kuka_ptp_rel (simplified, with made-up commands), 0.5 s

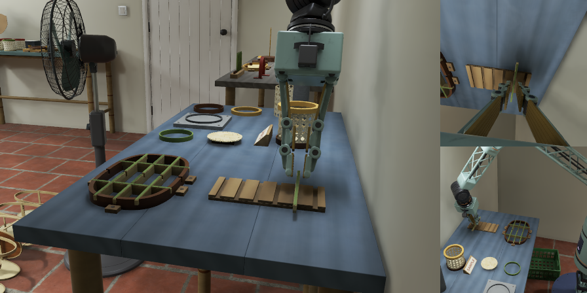R joints -11 51 93 -35 47 -51, 855 21 59, -1 -42 -91, 100 -1 0, 18. Torso joints 146. Camera 856 -691 310, -19 93 -30, 98 21 2

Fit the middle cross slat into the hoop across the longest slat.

PTP_REL {A1 0.01, A2 0.89, A3 0.05, A4 -0.54, A5 -0.78, A6 0.76}
